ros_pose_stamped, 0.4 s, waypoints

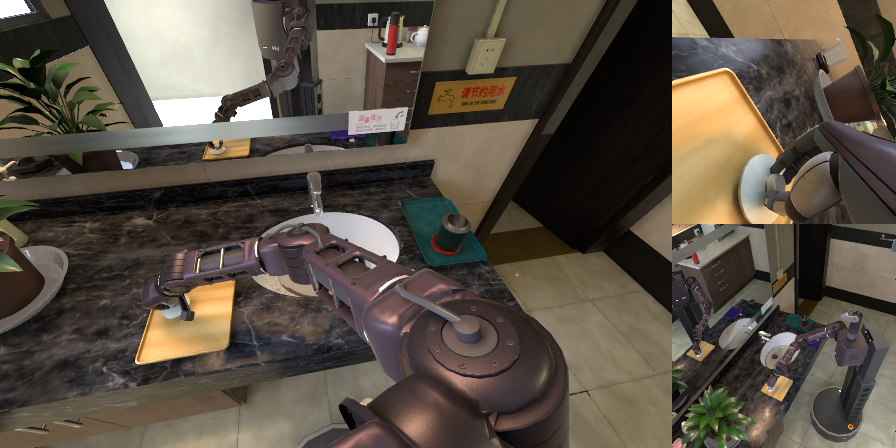R 612 16 33, 28 -15 -95, 53 85 2, 13, tips 12 24 104, 20 50 106, 5 50 104, -8 33 50, -18 33 45. Base. Head -44 46. Camera 108 -58 638, 49 -48 -72, -70 -71 0
pose: {position: {x: 0.6124, y: 0.0159, z: 0.0327}, orientation: {x: 0.275, y: 0.948, z: -0.032, w: 0.155}}
gripper: {position: 0.0134}
thumb: {thumb_x: 0.0122, thumb_y: 0.0236, thumb_z: 0.1044}
index: {index_x: 0.0196, index_y: 0.0497, index_z: 0.1056}
middle: {middle_x: 0.0047, middle_y: 0.0495, middle_z: 0.1044}
ring: {ring_x: -0.0080, ring_y: 0.0333, ring_z: 0.0497}
little: {little_x: -0.0178, little_y: 0.0331, little_z: 0.0449}
base: {forward: 0.0000, left: 0.0000, turn_left: 0.000}
head: {pan: -0.776, tilt: 0.808}

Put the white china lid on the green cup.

pose: {position: {x: 0.6124, y: 0.0157, z: 0.0382}, orientation: {x: 0.274, y: 0.948, z: -0.034, w: 0.155}}
gripper: {position: 0.0000}
thumb: {thumb_x: 0.0145, thumb_y: 0.0391, thumb_z: 0.0997}
index: {index_x: 0.0190, index_y: 0.0416, index_z: 0.1032}
middle: {middle_x: 0.0045, middle_y: 0.0437, middle_z: 0.1016}
ring: {ring_x: -0.0081, ring_y: 0.0343, ring_z: 0.0484}
little: {little_x: -0.0177, little_y: 0.0340, little_z: 0.0435}
base: {forward: 0.0001, left: 0.0000, turn_left: 0.000}
head: {pan: -0.774, tilt: 0.808}
